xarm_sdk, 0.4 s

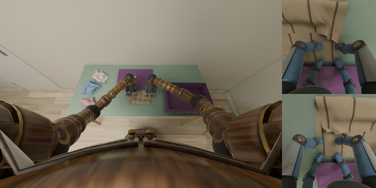R 617 -104 818, 0 0 -100, 71 70 0, 54, tips 0 -36 179, 37 0 179, 0 37 179, -36 0 179. L 629 105 818, 0 0 -100, -70 71 0, 54, tips 0 37 179, 37 0 179, 0 -37 179, -37 0 179. Base. Head 0 62. Camera 100 0 1786, 47 0 -88, 0 -100 0
right.set_servo_cartesian([617.5, -103.5, 818.3, -179.9, 0.0, 134.7])
right.set_gripper_position(233)
right.move_thumb(0.0, -36.5, 178.7)
right.move_index(36.6, 0.0, 178.7)
right.move_middle(0.0, 36.7, 178.6)
right.move_ring(-36.4, -0.2, 178.5)
left.set_servo_cartesian([628.5, 105.3, 818.2, -179.9, 0.2, -135.4])
left.set_gripper_position(236)
left.move_thumb(0.0, 37.1, 178.6)
left.move_index(37.3, -0.1, 178.7)
left.move_middle(0.1, -36.7, 178.6)
left.move_ring(-36.7, 0.1, 178.6)
base.move(0.0, 0.0, 0.0)
head.move(0.0, 62.1)

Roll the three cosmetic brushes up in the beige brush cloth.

right.set_servo_cartesian([617.4, -103.7, 814.6, -179.8, -0.2, 134.7])
right.set_gripper_position(236)
right.move_thumb(0.0, -36.8, 178.8)
right.move_index(37.0, 0.0, 179.0)
right.move_middle(0.3, 37.1, 178.4)
right.move_ring(-36.8, 0.0, 179.3)
left.set_servo_cartesian([628.4, 105.3, 815.8, -179.9, 0.0, -135.4])
left.set_gripper_position(233)
left.move_thumb(0.0, 36.9, 178.8)
left.move_index(36.9, -0.1, 178.7)
left.move_middle(0.0, -36.6, 178.3)
left.move_ring(-36.8, 0.0, 178.5)
base.move(0.0, 0.2, 0.0)
head.move(0.1, 62.1)
